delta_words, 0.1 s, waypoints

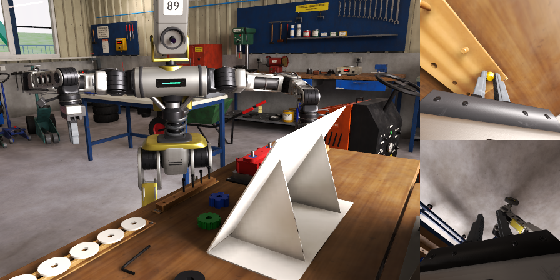R -464 281 1134, 0 100 -1, -53 1 85, 28. L 355 376 1243, 0 100 0, 5 0 -100, 17. Base. Camera 412, 0 25 97, 100 2 0

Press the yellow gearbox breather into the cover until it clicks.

R right 0 ccw 1 L right 0 cw 1 tipleft 1 close 17 B501500500
